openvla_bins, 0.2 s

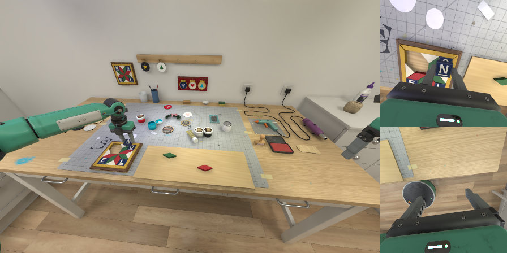R 536 86 380, 0 79 61, 100 2 -3, 110. L -344 78 703, 1 79 61, 100 5 -7, 41. Base. Camera 563, 0 -79 -61

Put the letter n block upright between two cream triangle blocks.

128 128 128 128 128 128 255 89 132 134 128 129 130 84 128 128 128
